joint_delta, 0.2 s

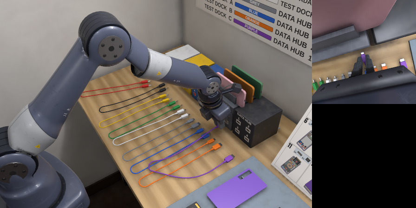R joints 25 57 68 3 39 -8, 618 -248 38, 27 -9 -96, -32 -95 0, 12. Torso joints 488. Camera -18 -600 771, 53 54 -66, 65 -75 -9

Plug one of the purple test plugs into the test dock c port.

R500500499499502504488
